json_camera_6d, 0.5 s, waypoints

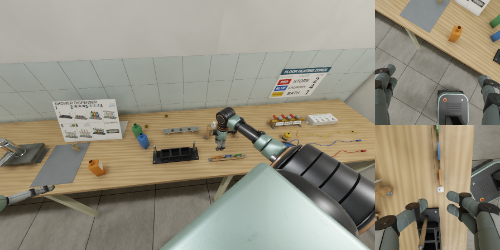R 182 118 836, 0 68 73, 10 73 -68, 30, tips 0 -24 146, 12 23 147, -12 23 147. L -505 237 421, -20 34 92, 82 -45 34, 126, tips 0 75 145, 12 -74 147, -12 -74 147. Base. Head -35 47. Camera 1677, 0 -68 -73
{"right": {"position": [0.182, 0.118, 0.836], "rotation": [0.995, -0.071, 0.064, 0.095, 0.726, -0.681], "gripper": 0.030, "thumb": [0.000, -0.024, 0.146], "index": [0.012, 0.023, 0.147], "middle": [-0.012, 0.023, 0.147]}, "left": {"position": [-0.505, 0.237, 0.421], "rotation": [-0.530, -0.826, 0.193, 0.824, -0.449, 0.344], "gripper": 0.126, "thumb": [0.000, 0.075, 0.145], "index": [0.012, -0.074, 0.147], "middle": [-0.012, -0.074, 0.147]}, "base": [0.000, 0.000, 0.000], "head": [-0.616, 0.822]}

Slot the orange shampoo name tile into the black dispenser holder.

{"right": {"position": [0.202, 0.170, 0.883], "rotation": [0.994, -0.081, 0.074, 0.110, 0.728, -0.677], "gripper": 0.016, "thumb": [0.000, -0.019, 0.146], "index": [0.012, 0.017, 0.147], "middle": [-0.012, 0.017, 0.147]}, "left": {"position": [-0.505, 0.237, 0.421], "rotation": [-0.530, -0.825, 0.194, 0.824, -0.449, 0.344], "gripper": 0.126, "thumb": [0.000, 0.075, 0.145], "index": [0.012, -0.074, 0.147], "middle": [-0.012, -0.074, 0.147]}, "base": [0.000, 0.000, 0.000], "head": [-0.616, 0.822]}
